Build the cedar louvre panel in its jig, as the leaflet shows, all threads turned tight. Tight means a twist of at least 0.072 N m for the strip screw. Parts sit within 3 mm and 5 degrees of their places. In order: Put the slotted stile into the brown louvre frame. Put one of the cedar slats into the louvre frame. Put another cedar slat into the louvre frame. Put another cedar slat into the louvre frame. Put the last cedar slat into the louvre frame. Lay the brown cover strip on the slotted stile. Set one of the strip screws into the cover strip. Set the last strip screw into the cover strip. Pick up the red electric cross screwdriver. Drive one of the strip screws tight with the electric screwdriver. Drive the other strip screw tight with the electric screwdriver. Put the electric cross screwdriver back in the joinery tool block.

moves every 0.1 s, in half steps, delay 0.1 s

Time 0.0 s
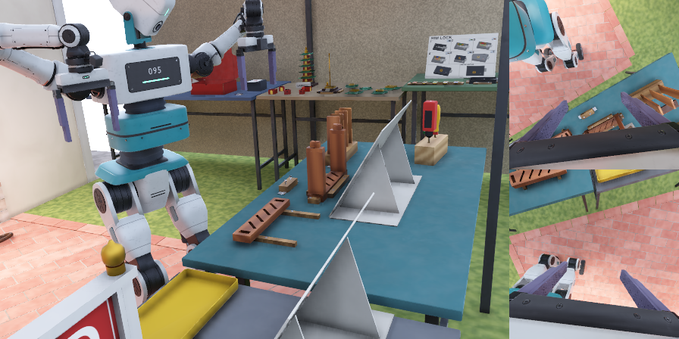C519 R381575571500600500424500435128e307505583 L497567683500600500576500565128e493510757

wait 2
L500500502500496500500
L502502502498490502500
L504504504498486502500
L504504504498480502500
L503504506498474502500
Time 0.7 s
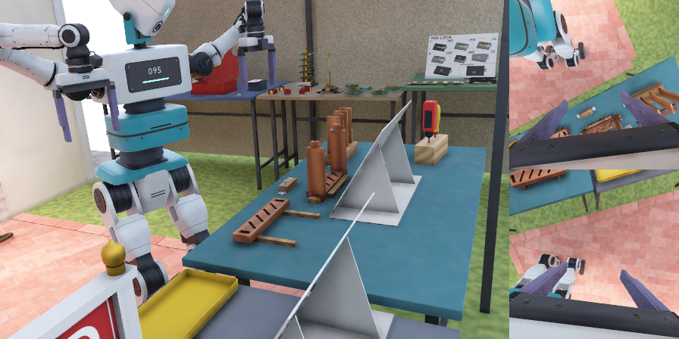C519 R381575571500600500424500435128e307505583 L498567684499600499571501570128e493511758

L503506506496468504500
L503508506495462506500
L503510506495458508500
L503512506495456508500
L501514506497452508500
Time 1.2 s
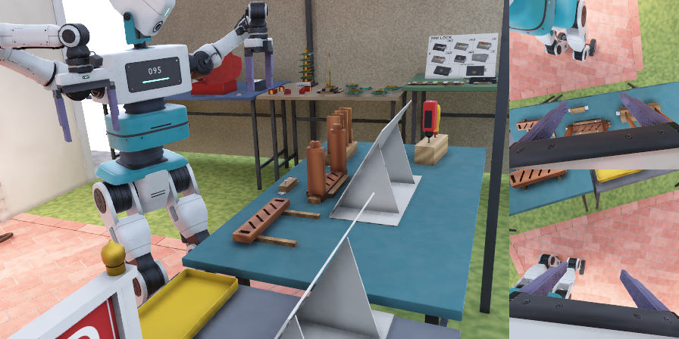C519 R381575571500600500424500435128e307505583 L498569685496600495548506587128e493517762

L500514504497448510500
L498516500497446512500e505536511
L496518496496446514500e509544509
L493520493498444516500e509542505
L491518489500442518500e514544500
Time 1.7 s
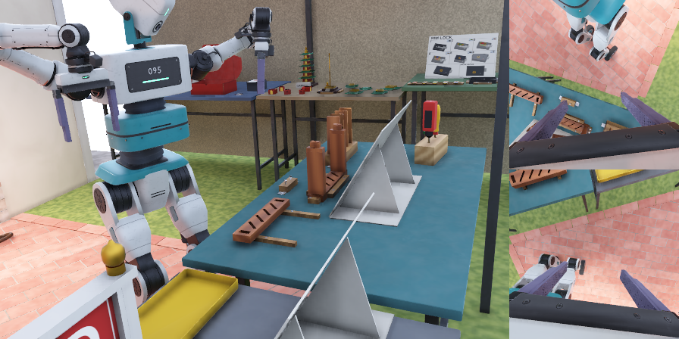C519 R381575571500600500424500435128e307505583 L498573686490599487495513599128e493527766

L489518487502442518500e517544494
L488520483504442519500e517540492
L484518480506444519500e520538486
L485516476508446517500e524536483
L483516474510446517500e525532477
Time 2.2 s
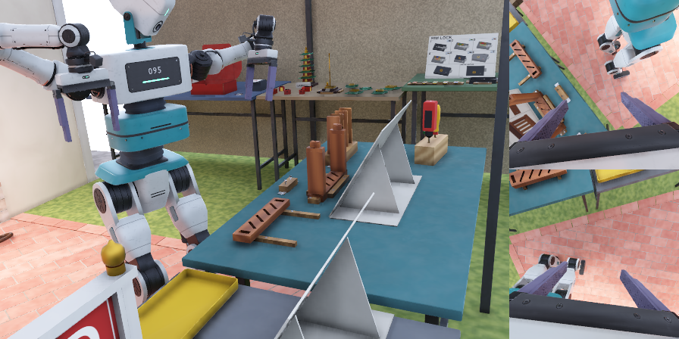C519 R381575571500600500424500435128e307505583 L495579681482596481441505581128e498538764

L481514474510446515500
L481512474513448513500e523524470
Re500496500 L481510474515448514500e524516466
L483510474515450512500e524508466
Re500498502 L483506474517448508500e524502462
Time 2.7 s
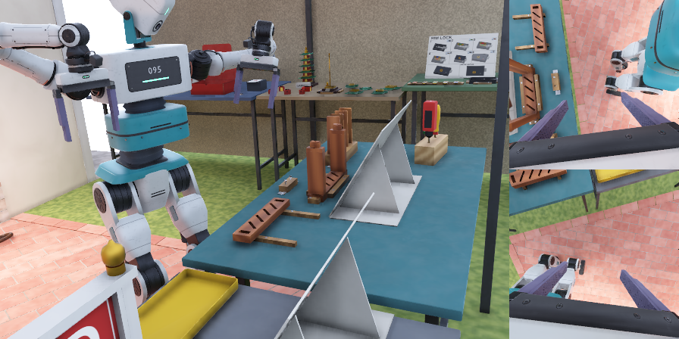C519 R381575571500600500424500435128e307505583 L490582674477596482410487542128e504545757

Re500500504 L482506478517452506500e522496462
L486504480516454502500e516496466
L490506483516454500500e516490466
Re498504496 L492504485516456498500e514484467
L493502489515460496500e512478469
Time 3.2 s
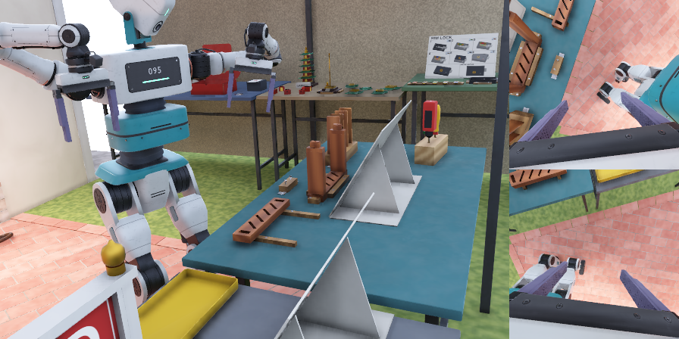C519 R381575571500600500424500435128e307504584 L486584668481597488402480494128e511544746

L497502492513462493500e509478471
L499500492511462493500e509480477
L501500494509464493500e506480481
L502500496509468493500e504478480
L502500498509470493500
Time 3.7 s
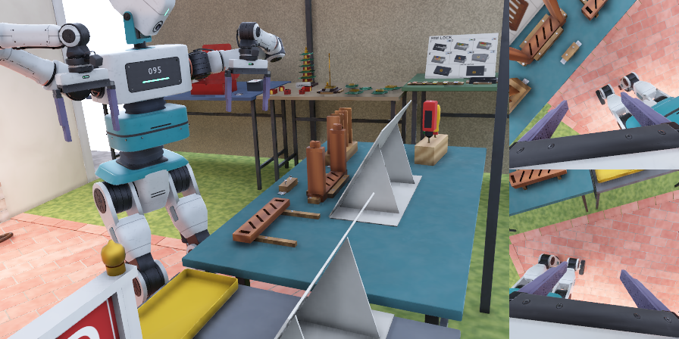C519 R381575571500600500424500435128e307505583 L485584666490599494411489456128e514538738

L504500498507474493500e502480486
L504500498505478492500
L504498498503482492500
L502498500503486494500e500486496
L502500500502490496500
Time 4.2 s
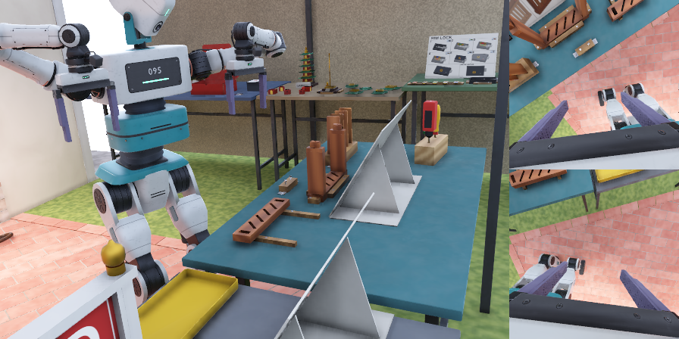C519 R381575571500600500424500435128e307505583 L486584665498600499423498436128e514534734

hold
L500500500500498500500
hold
hold
hold
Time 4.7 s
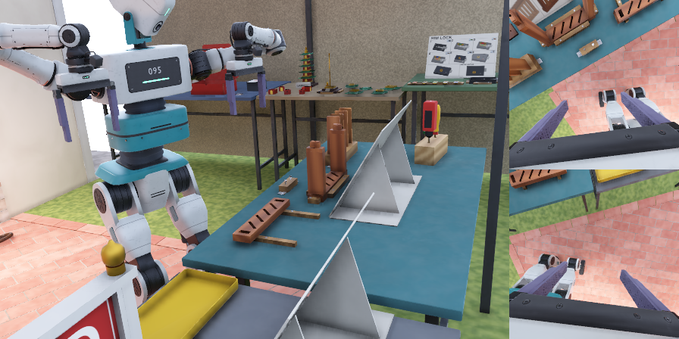C519 R381575571500600500424500435128e307505583 L487584665500600500427500432128e514532734

hold
R496500498500504500500
R492498495500508500500
R489498495500512498500
R485498494498514498500e483506510
R483498492498518498500e482504514
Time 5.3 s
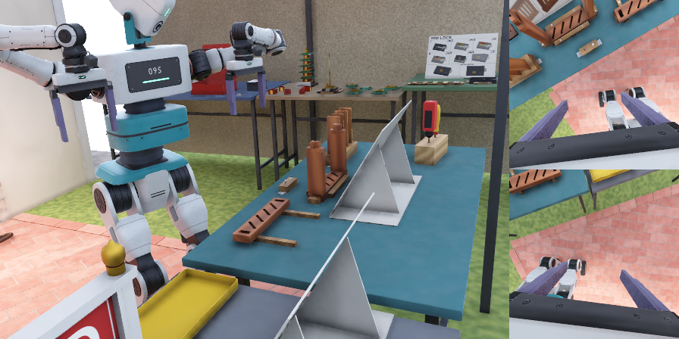C519 R379575570501600500421501439128e305507584 L487584665500600500427500432128e514532734

R481498490500522498500e478508514
R477500489500526496500e476516513
R475502491500528496500e474518513 L500500500
R473502493502530496500e474522513
R475504493504532496500e475526511
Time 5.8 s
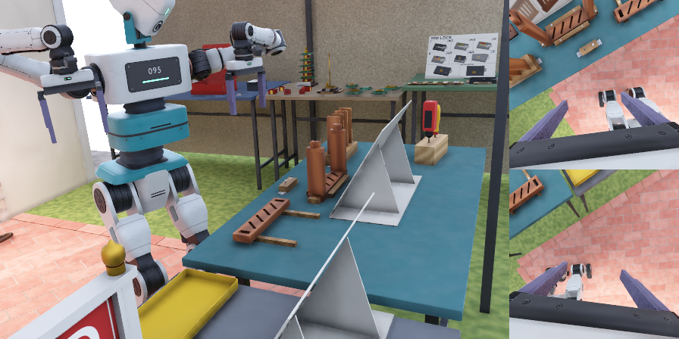C519 R373575567504600500408504461128e298510587 L487584665500600500427500432128e514532734

R476506495504534496500e475528511
R476508497505534494500
R480510500507534495500
R484514500507534495500e481536506
R488516503509534495500e482544502
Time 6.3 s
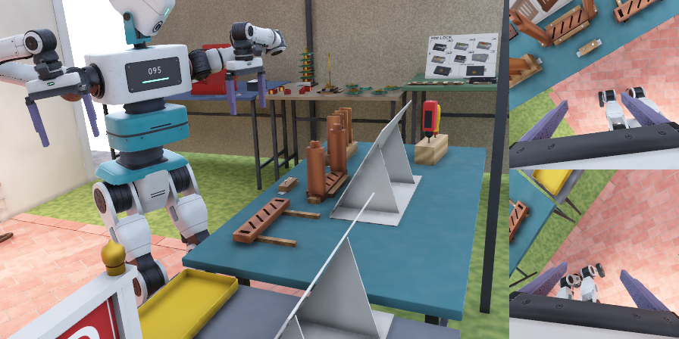C519 R366577566510599503401511494128e291519590 L487584665500600500427500432128e514532734

R493516505509532495500e486548496
R497516506508530497500e493542493
R503518508510528497500e499542488
R507518509510528499500e502548482
R511516507510526499500e506542481
